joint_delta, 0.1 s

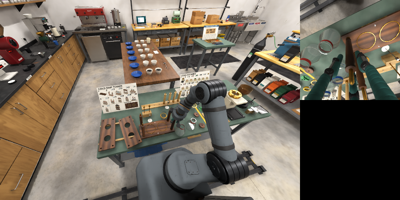R joints 101 -101 44 119 -42 5 20, 430 -166 180, 24 -4 -97, -32 94 -12, 42. Torso joints 879. Base. Camera 18 150 953, 66 -16 -73, -23 -97 0

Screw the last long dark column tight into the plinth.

R507494503494540503458500 B500500500
